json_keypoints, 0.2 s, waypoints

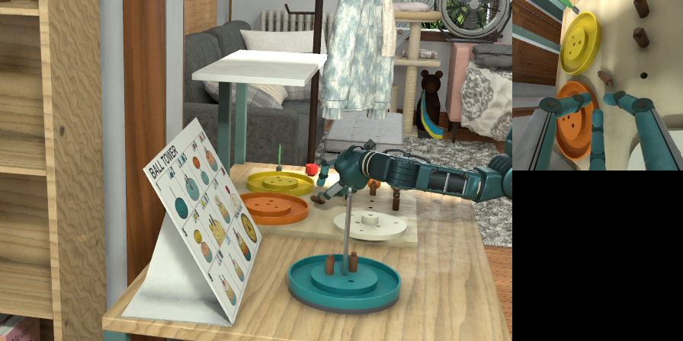R 592 18 67, 61 -47 -64, -52 38 -77, 21, tips 0 -19 152, 16 9 152, -16 9 152. Base. Camera 431 1729 585, 18 -95 -27, -98 -20 3
{"arm": {"points": [519.5, 74.7, 144.4, 602.7, 10.4, 83.1, 581.6, 26.1, 51.6], "thumb": [0.0, -19.4, 152.3], "index": [16.2, 9.4, 151.9], "middle": [-15.9, 9.2, 152.2]}, "base": [0.0, 0.0, 0.000]}

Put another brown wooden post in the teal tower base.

{"arm": {"points": [531.2, 32.5, 129.3, 618.7, -36.5, 78.2, 595.7, -18.2, 38.3], "thumb": [0.0, -22.9, 152.3], "index": [20.0, 11.2, 152.0], "middle": [-19.3, 11.4, 152.3]}, "base": [0.0, 0.0, 0.001]}
